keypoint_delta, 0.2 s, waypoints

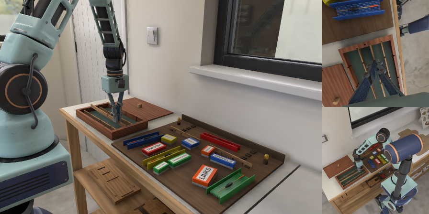R -180 377 916, -1 100 1, -74 0 -67, 3. Base. Camera 433, 0 34 94, 100 -1 0

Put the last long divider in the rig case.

R498501501499500495505500501
